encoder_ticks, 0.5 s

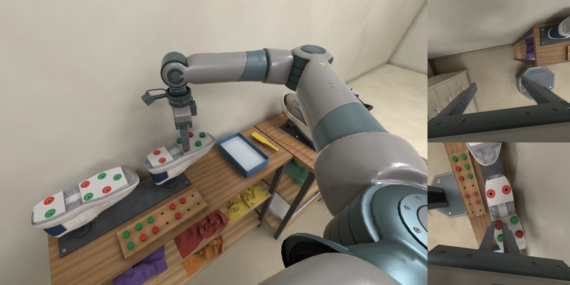R joints 92 45 -90 110 92 -91 -4, 571 -225 190, 0 0 -100, 94 -35 0, 20. L joints 134 86 -116 115 100 -104 30, 427 533 296, 0 0 -100, 0 -100 0, 128. Torso joints 727. Base. Head -33 44. Camera 123 -44 649, 60 -40 -69, -55 -83 0
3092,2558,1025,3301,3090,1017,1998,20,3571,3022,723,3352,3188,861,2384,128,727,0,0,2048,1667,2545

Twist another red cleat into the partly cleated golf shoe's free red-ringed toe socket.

3085,2559,1023,3303,3082,1023,1999,0,3571,3022,723,3351,3188,861,2384,128,727,0,0,2048,1667,2545
